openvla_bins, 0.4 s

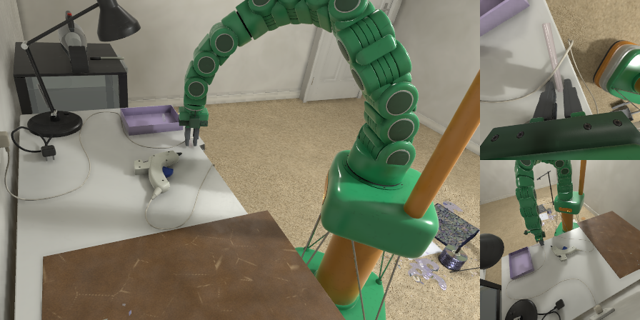R -172 -65 1169, -15 82 54, 96 0 27, 17. Camera 1388, 15 -83 -54

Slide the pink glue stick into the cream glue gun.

126 135 133 128 128 128 46
